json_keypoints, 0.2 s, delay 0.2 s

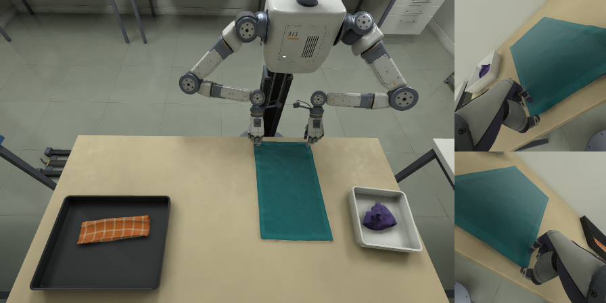R 316 -139 31, 0 0 -100, 100 0 0, 20, tips 15 23 124, 15 73 126, 7 43 74, -9 40 66, -21 39 59. L 316 114 32, 0 0 -100, -100 0 0, 18, tips 15 -24 125, 15 -70 126, 7 -44 74, -10 -40 66, -21 -39 59. Base. Camera 1004 -307 992, -54 1 -84, -1 100 2
{"right": {"points": [316.0, -139.8, 151.2, 296.1, -139.5, 31.2, 336.2, -139.5, 31.2], "thumb": [15.1, 23.3, 124.4], "index": [14.7, 73.3, 125.9], "middle": [6.6, 43.4, 73.8], "ring": [-9.5, 40.5, 66.0], "little": [-21.2, 39.0, 59.3]}, "left": {"points": [316.4, 114.6, 151.8, 297.4, 113.9, 31.8, 335.5, 114.1, 31.8], "thumb": [15.1, -23.9, 124.5], "index": [15.5, -70.1, 125.6], "middle": [6.5, -44.0, 73.7], "ring": [-9.8, -40.4, 65.8], "little": [-21.2, -38.9, 59.3]}, "base": [0.0, 0.0, 0.000]}

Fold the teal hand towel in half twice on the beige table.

{"right": {"points": [314.8, -141.0, 187.6, 301.3, -141.4, 66.8, 339.2, -141.4, 68.6], "thumb": [15.1, 24.2, 124.4], "index": [14.8, 70.1, 125.9], "middle": [6.5, 43.6, 73.7], "ring": [-9.5, 40.6, 65.7], "little": [-20.7, 39.1, 59.1]}, "left": {"points": [314.7, 115.4, 187.7, 300.8, 115.4, 67.0, 339.5, 115.6, 68.7], "thumb": [15.2, -23.9, 124.6], "index": [15.3, -70.2, 125.7], "middle": [6.5, -44.0, 73.8], "ring": [-9.9, -40.5, 65.6], "little": [-21.0, -38.9, 59.3]}}
